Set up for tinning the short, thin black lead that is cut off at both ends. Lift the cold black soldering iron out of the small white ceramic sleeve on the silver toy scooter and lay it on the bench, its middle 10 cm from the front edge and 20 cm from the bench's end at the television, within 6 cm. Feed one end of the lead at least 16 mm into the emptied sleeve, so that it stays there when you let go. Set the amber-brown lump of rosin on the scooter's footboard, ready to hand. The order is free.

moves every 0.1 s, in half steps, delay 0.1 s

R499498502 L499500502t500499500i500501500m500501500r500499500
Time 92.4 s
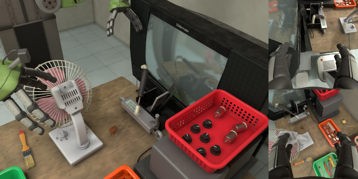C540 R445599354558579519521507403126t518426647i518574647m482574647r482426647e377574408 L490619497523580445412493452126t518574647i518426647m482426647r482574647e409585497

L505496491501502498500t500494500i500506500m500506500r500494500
L514492476504502498500t500488500i500512500m500512500r500488500
L525490459509504496500t500488500i500512500m500512500r500488500
L534486443512506495500t500491500i500511500m500511500r500489500
L542482425516508493500t500494500i500511500m500511500r500489500
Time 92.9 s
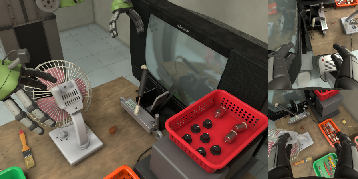C540 R445599354558579519521507403126t518426647i518574647m482574647r482426647e377573408 L495617488523583449411498455105t518561647i518439647m482439647r482561647e408587506

L548482412520512491500t500495500i500511500m500511500r500489500e556522566
Re501500498 L540488405523514488500t500495500i500511500m500511500r500489500e574526548
L530496406529516487500t500494500i500511500m500511500r500489500
L515502416530516485500t500493500i500511500m500511500r500489500
L500510430530518485500t500492500i500511500m500511500r500489500
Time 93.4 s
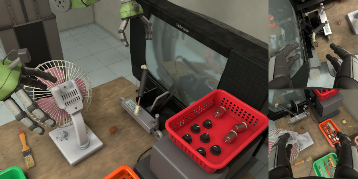C540 R445599354558580519521507403126t518426647i518574647m482574647r482426647e377574408 L505615464527591468406517469080t518552647i518456647m482456647r482544647e426591516

L489518440530518485500t500491500i500505500m500505500r500495500
L484520444531518486500t500491500i500505500m500505500r500495500
R498498503 L483520446531518486500t500491500i500504500m500504500r500496500
L483522446531518486500t500500499i500501500m500501500r500499500
L484524449531518486500t500492499i500514498m500514498r500486498
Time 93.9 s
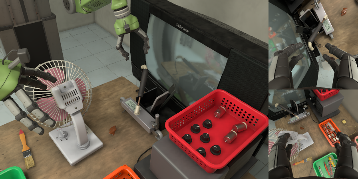C540 R445599354558579519521507403126t518426647i518574647m482574647r482426647e377574408 L502621449536593491407535493060t518540647i518463647m482463647r482537647e436593511

L484524449531516486500t500497500i500501500m500501500r500499500
L485522451529516487500t500491499i500511498m500511498r500489498
L484520456529518487500t500499500i500495500m500495500r500505500
L486522461531518486500
L486522464531518486500r500507501
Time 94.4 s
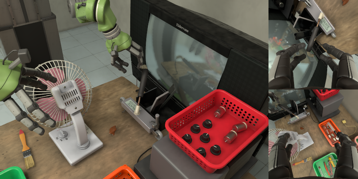C540 R445599354558579519521507403126t518426647i518574647m482574647r482426647e377574408 L498628436548587511413546520051t518534646i518468646m482468646r482532646e441593499

L488520470530518488500
L490520473530518488500
L498526480529516487500
L510536487528514489500
L522546499521512492500
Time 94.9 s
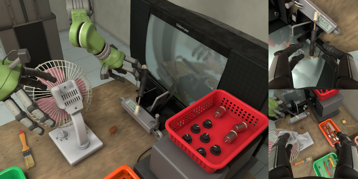C540 R445599354558579519521507403126t518426647i518574647m482574647r482426647e377574409 L497634430560576525423546544054t518535646i518465646m482465646r482536647e441592490

L532550509510508494500
L533542515
L527530514
L514516511
L506504506500500500500
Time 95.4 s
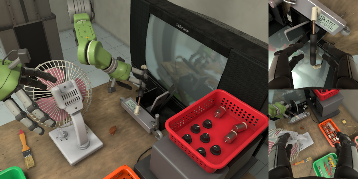C540 R445599354558579519521507403126t518426647i518574647m482574647r482426647e377574409 L505644432563572528426545551054t518535646i518465646m482465646r482536647e443593488

hold
hold
hold
L499500502
Lt500497500i500503500m500503500r500497500
L506506506t500496500i500504500m500504500r500495500
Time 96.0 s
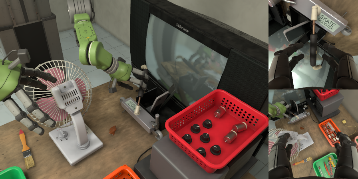C540 R445599354558579519521507403126t518426647i518574647m482574647r482426647e377574409 L505645432563572528426545551054t518535646i518465646m482465646r482535647e443593488

L511512509t500495500
L514516508t500496500i500504500m500504500r500495500
L514516508t500496500i500504500m500504500r500495500
L512514507t500496500i500504500m500504500r500495500
L510510506t500496500i500504500m500504500r500495500
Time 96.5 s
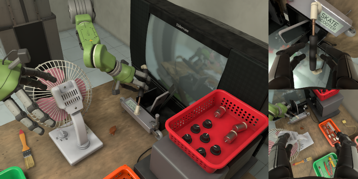C540 R445599354558579519521507403126t518426647i518574647m482574647r482426647e377574409 L509649433563572529426545551041t518528646i518471646m482471646r482528647e444594488

Lt500496500i500504500m500504500r500495500
L501502503t500496500i500504500m500504500r500495500
Lt500496500i500504500m500504500r500495500
Lt500496500i500504500m500504500r500495500
Lt500496500i500504500m500504500r500495500
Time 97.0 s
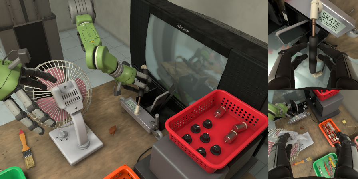C540 R445599354558579519521507403126t518426647i518574647m482574647r482426647e377574409 L509650434563572529426545551031t518523646i518476646m482476646r482522647e444594488

Lt500496501i500504501m500504501r500495500
Lt500496501i500504501m500504501r500495500
Lt500495500i500504500m500504500r500495500
Lt500494500i500506500m500506500r500494500
Lt500494500i500506500m500501500r500500499
L500496504t500494497i500509497m500509497r500491496
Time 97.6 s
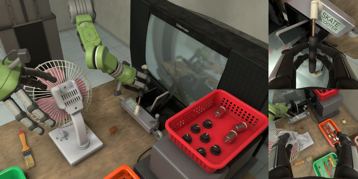C540 R445599354558579519521507403126t518426647i518574647m482574647r482426647e377574409 L509650434563572528426545551018t518516647i518482647m482481647r482516648e444594488

Lt500486493i500521490m500522490r500478490
Lt500478488i500532483m500532483r500468483
Li500531483m500532484r500468483
Lm500531485
hold
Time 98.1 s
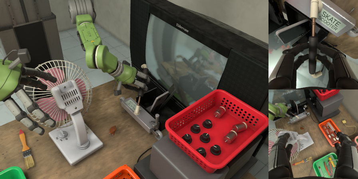C540 R445599354558579519521507403126t518426647i518574647m482574647r482426647e377574409 L509650434563572529426545551014t518514646i518484646m482484646r482514646e444594489

L500492507m500530485
L503484518
L504478528
L506474534
L504470540499500502500
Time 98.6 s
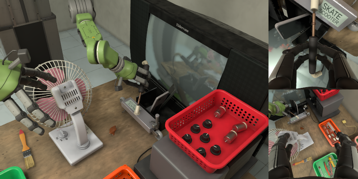C540 R445599354558579519521507403126t518426647i518574647m482574647r482426647e377574409 L510646439563572528426545551014t518514646i518484646m482484646r482514646e443595493

L501466549497500505500
L484478551495500513500
L458496543491500523500
L441508537489500531500
L436512534488498532500
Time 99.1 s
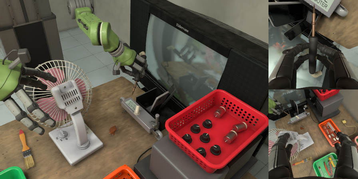C540 R445599354558579519521507403126t518426647i518574647m482574647r482426647e377574408 L505642450553581523421538549014t518514646i518484646m482484646r482514646e439595504

L436520529487498534500
L436528522487500534500
L436540511487500534500
L434554501487498534500
L433562491487498534500
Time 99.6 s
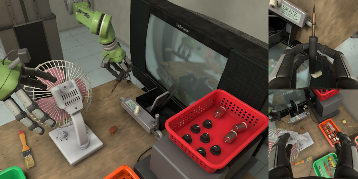C540 R445599354558579519521507403126t518426647i518574647m482574647r482426647e377574408 L487650454526596512412518545014t518514646i518484646m482484646r482514646e434594514

L435566484487500534500
L440564483486500531500
L450558486486500527500
L464552490490500520500
L481546496
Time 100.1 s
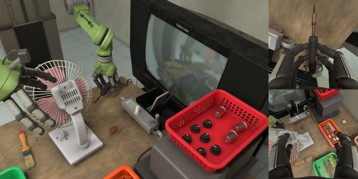C540 R445599354558579519521507403126t518426647i518574647m482574647r482426647e377574408 L469669450497600501410497544014t518514646i518484646m482484646r482514646e433596516

L494538499498500503500
L497528501
L499520502
L499514502
L501510503
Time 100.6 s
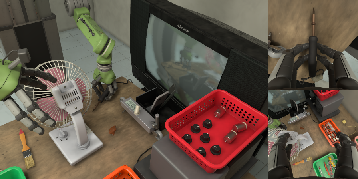C540 R445599354558579519521507403126t518426647i518574647m482574647r482426647e377574408 L469676449495600500410496544000t518506643i518495641m482494642r482504642e434597515

Lt500486493i500519490m500521489r500479488
hold
Lt500503504i500495506m500496505r500504505
Li500491505m500497504
L500498500t500501503m500499503r500502503
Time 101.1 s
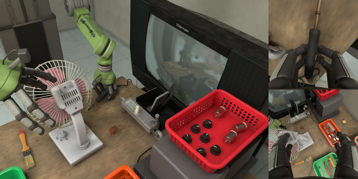C540 R445599354558579519521507403126t518426647i518574647m482574647r482426647e377574408 L469677450496600500410496544000t518508646i518492645m482491646r482506646e434597515

Lt500497501m500503501r500498501
Lt500496500m500504500
Lt500498499i500503499m500502499r500498499
Lt500491495i500516494m500514493r500486493
Lt500484490i500527486m500525485r500475484
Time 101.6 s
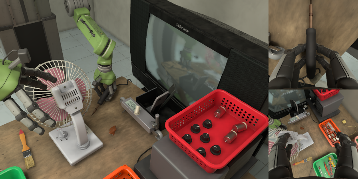C540 R445599354558579519521507403126t518426647i518574647m482574647r482426647e377574408 L469677449496600500410496544002t518505646i518487647m482492647r482506647e434597515

Lt500483490i500527485m500527483r500473483
Lt500491495i500516492m500518490r500482490
Lt500494498i500511496m500513494r500487494
Lt500494497
hold
